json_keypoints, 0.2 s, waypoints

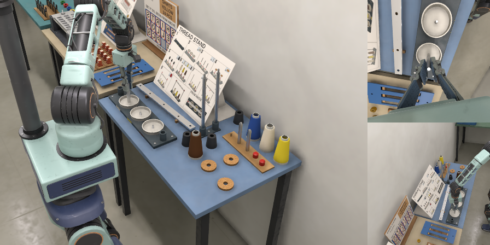R 376 492 106, 0 0 -100, -85 -52 0, 13. Base. Camera -187 -1024 1151, 38 69 -62, 87 -49 0
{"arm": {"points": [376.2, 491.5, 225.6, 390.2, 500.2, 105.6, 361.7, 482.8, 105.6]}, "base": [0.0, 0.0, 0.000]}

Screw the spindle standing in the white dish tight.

{"arm": {"points": [375.5, 491.9, 226.7, 385.3, 492.8, 106.7, 365.3, 491.3, 106.7]}, "base": [0.0, -0.1, 0.000]}
